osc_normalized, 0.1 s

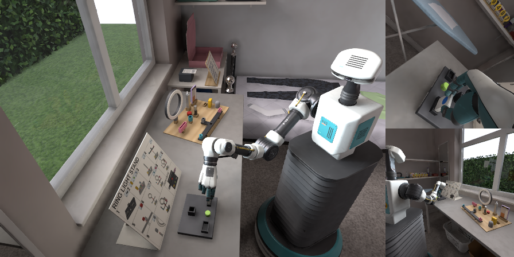R 668 -59 81, 12 5 -99, 52 84 11, 23, tips 15 29 124, 21 63 125, 7 70 128, -10 40 66, -21 39 60. Base. Camera 988 531 1002, -31 -72 -63, -90 42 -4

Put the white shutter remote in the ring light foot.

[0.000, -0.002, -0.008, 0.000, 0.000, 0.000, 0.83, 0.000, 0.000, 0.000, 0.000, 0.000, 0.000, 0.000, 0.000, 0.000, 0.000, 0.000, 0.000, 0.000, 0.000, 0.000, 0.000, 0.000, 0.000]
